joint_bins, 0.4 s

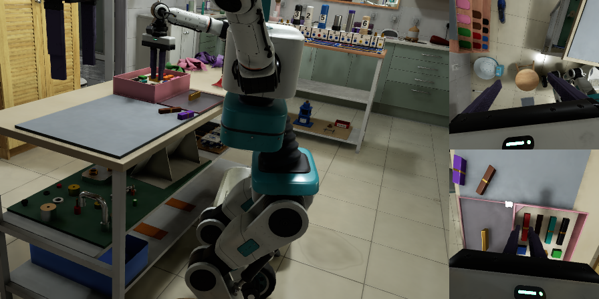R joints 89 71 -78 97 -89 101 -43, 443 -415 106, 0 0 -100, 94 -35 0, 23. L joints -13 131 22 75 129 -103 3, 406 472 324, 0 0 -100, 0 -100 0, 128. Torso joints 258. Base. Camera 76 1238 508, 3 -92 -38, -99 -8 10

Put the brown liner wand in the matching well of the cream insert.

130 126 135 174 141 134 215 69 128 128 128 128 128 128 128 255 128 128 128 128
